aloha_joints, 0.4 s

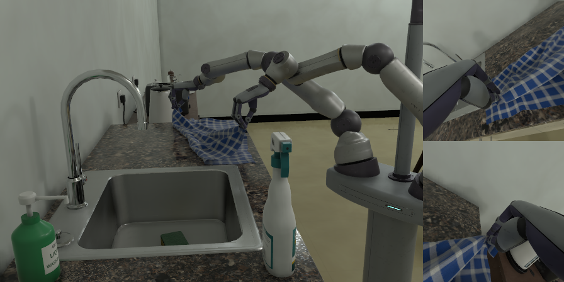R joints 59 31 57 10 15 -24, 360 -908 994, 25 -34 -91, 57 -71 42, 0, tips 16 39 136, 22 52 137, 6 53 137, -12 53 134. L joints -67 57 72 -53 46 74, 410 -353 1021, 10 -7 -99, -91 39 -12, 0, tips 15 -43 136, 23 -55 138, 5 -53 135, -12 -53 133. Camera 1336 766 1387, -55 -78 -28, -81 58 -3
[-1.176, 0.996, 1.260, -0.917, 0.800, 1.289, 0.00, 0.015, -0.043, 0.136, 0.023, -0.055, 0.138, 0.005, -0.053, 0.135, -0.012, -0.053, 0.133, 1.029, 0.536, 0.987, 0.173, 0.260, -0.412, 0.00, 0.016, 0.039, 0.136, 0.022, 0.052, 0.137, 0.006, 0.053, 0.137, -0.012, 0.053, 0.134]

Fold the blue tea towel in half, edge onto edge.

[-1.118, 0.858, 1.408, -1.081, 0.651, 1.281, 0.00, 0.021, -0.078, 0.118, 0.021, -0.031, 0.126, 0.005, -0.047, 0.132, -0.012, -0.052, 0.133, 1.064, 0.324, 1.095, 0.137, 0.467, -0.367, 0.00, 0.021, 0.074, 0.119, 0.020, 0.031, 0.126, 0.005, 0.041, 0.131, -0.012, 0.054, 0.134]
